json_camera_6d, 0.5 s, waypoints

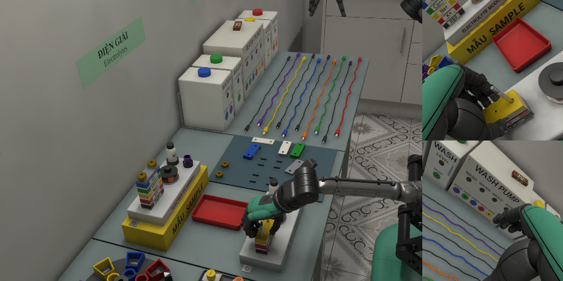R 437 -479 1703, 9 83 56, -93 -13 34, 96, tips 15 -12 123, 21 106 124, 4 106 125, -13 107 122, -28 104 102. L 136 223 1151, 9 80 60, 90 20 -39, 25, tips 15 -27 124, 21 -67 125, 4 -66 124, -13 -65 122, -28 -65 109. Base. Camera 929, -8 -83 -56
{"right": {"position": [0.437, -0.479, 1.703], "rotation": [-0.350, 0.548, -0.759, -0.933, -0.130, 0.336], "gripper": 0.096, "thumb": [0.015, -0.012, 0.123], "index": [0.021, 0.106, 0.124], "middle": [0.004, 0.106, 0.125], "ring": [-0.013, 0.107, 0.122], "little": [-0.028, 0.104, 0.102]}, "left": {"position": [0.136, 0.223, 1.151], "rotation": [0.432, -0.573, 0.697, 0.898, 0.197, -0.395], "gripper": 0.025, "thumb": [0.015, -0.027, 0.124], "index": [0.021, -0.067, 0.125], "middle": [0.004, -0.066, 0.124], "ring": [-0.013, -0.065, 0.122], "little": [-0.028, -0.065, 0.109]}, "base": [0.000, 0.000, 0.000]}

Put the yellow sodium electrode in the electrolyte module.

{"right": {"position": [0.437, -0.479, 1.703], "rotation": [-0.350, 0.548, -0.759, -0.933, -0.130, 0.336], "gripper": 0.096, "thumb": [0.015, -0.012, 0.123], "index": [0.021, 0.106, 0.124], "middle": [0.004, 0.106, 0.125], "ring": [-0.013, 0.107, 0.122], "little": [-0.028, 0.104, 0.102]}, "left": {"position": [0.136, 0.221, 1.149], "rotation": [0.432, -0.573, 0.697, 0.898, 0.196, -0.395], "gripper": 0.029, "thumb": [0.015, -0.024, 0.124], "index": [0.021, -0.070, 0.126], "middle": [0.004, -0.069, 0.125], "ring": [-0.013, -0.068, 0.122], "little": [-0.028, -0.068, 0.109]}, "base": [0.000, 0.000, 0.000]}
